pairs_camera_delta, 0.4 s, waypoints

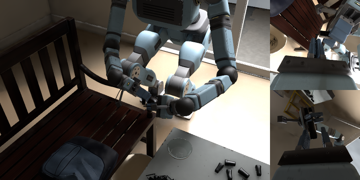R 51 27 1278, 82 50 -28, 19 21 96, 36. L 73 77 1271, -75 5 66, 11 -97 20, 4. Camera 1131, -4 -78 -63

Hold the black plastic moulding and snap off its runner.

R: position x=+2 y=+1 z=-1 rotation rx=+0.0 ry=+0.0 rz=+0.1 | L: rotation rx=+0.0 ry=+0.0 rz=+0.0 grip=+2
